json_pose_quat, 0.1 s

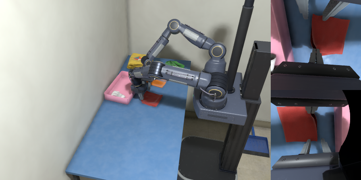R 538 -115 52, -2 10 -100, 99 -15 -3, 36. L 546 -8 32, -20 -5 -98, -96 20 19, 1. Base. Camera 178 1335 1159, 24 -76 -60, -96 -27 -3
{"right": {"position": [0.538, -0.115, 0.052], "rotation": [0.041, -0.758, -0.651, -0.025], "gripper": 0.036}, "left": {"position": [0.546, -0.008, 0.032], "rotation": [0.094, 0.631, -0.769, -0.046], "gripper": 0.001}, "base": [0.000, 0.000, 0.000]}

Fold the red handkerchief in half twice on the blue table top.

{"right": {"position": [0.538, -0.115, 0.051], "rotation": [0.042, -0.758, -0.651, -0.025]}, "left": {"position": [0.546, -0.007, 0.032], "rotation": [0.096, 0.632, -0.767, -0.049], "gripper": 0.000}}
